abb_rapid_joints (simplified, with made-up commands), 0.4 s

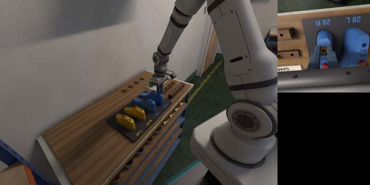R joints 89 29 121 0 31 -20, 71 -446 116, 0 0 -100, 94 35 0, 14. Torso joints 574. Base. Camera 462 78 589, -34 -74 -58, -88 47 -8
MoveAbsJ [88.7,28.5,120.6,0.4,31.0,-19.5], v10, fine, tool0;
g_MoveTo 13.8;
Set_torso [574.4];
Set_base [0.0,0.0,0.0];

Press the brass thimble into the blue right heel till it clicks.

MoveAbsJ [88.7,27.9,120.6,0.4,31.6,-19.5], v20, fine, tool0;
g_MoveTo 33.8;
Set_base [-0.1,0.0,0.0];
